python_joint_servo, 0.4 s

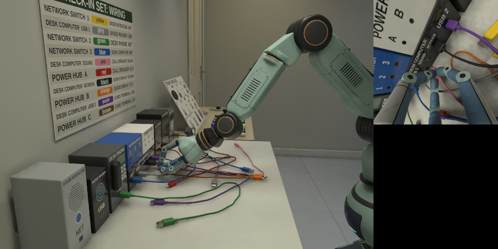R joints -14 25 108 32 -26 156, 647 114 38, 84 0 -54, -54 0 -84, 4, tips 0 -7 145, 11 3 145, -11 3 145. Torso joints 115. Base. Camera 393 1000 381, 18 -96 -22, -98 -19 -1
arm.servo_j([-0.248, 0.436, 1.892, 0.562, -0.450, 2.720])
arm.gripper.move(0.004)
arm.move_thumb(0.000, -0.007, 0.145)
arm.move_index(0.011, 0.003, 0.145)
arm.move_middle(-0.011, 0.003, 0.145)
torso.move(0.115)
base.move(0.000, 0.000, 0.000)

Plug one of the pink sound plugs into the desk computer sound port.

arm.servo_j([-0.240, 0.459, 1.851, 0.563, -0.429, 2.707])
arm.gripper.move(0.000)
arm.move_thumb(0.000, 0.000, 0.142)
arm.move_index(-0.007, -0.003, 0.135)
arm.move_middle(0.006, -0.003, 0.135)
